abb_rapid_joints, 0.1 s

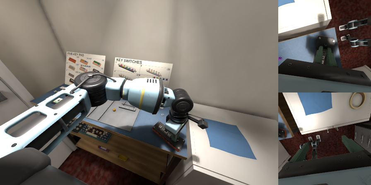R joints -3 114 41 115 -68 89 -141, 415 -378 200, 0 0 -100, 0 -100 0, 110. L joints 118 7 -98 87 98 -75 -40, 463 -64 41, -8 -15 -99, -88 48 0, 14. Torso joints 410. Base. Camera 195 27 470, 76 25 -60, 32 -95 0
T_ROB_R: MoveAbsJ [-3.4,113.8,40.8,115.1,-67.8,88.9,-141.1], vmax, fine, tool0;
T_ROB_R: g_MoveTo 110.0;
T_ROB_L: MoveAbsJ [118.2,6.7,-98.4,87.0,98.4,-74.6,-39.7], vmax, fine, tool0;
T_ROB_L: g_MoveTo 14.0;
Set_torso [409.8];
Set_base [0.0,0.0,0.0];

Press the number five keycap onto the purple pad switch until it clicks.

T_ROB_R: MoveAbsJ [-3.5,113.9,40.8,115.0,-67.8,88.9,-141.2], vmax, fine, tool0;
T_ROB_L: MoveAbsJ [117.4,6.5,-98.8,86.7,97.7,-74.1,-39.8], vmax, fine, tool0;
T_ROB_L: g_MoveTo 4.5;
Set_base [-0.2,0.1,0.0];
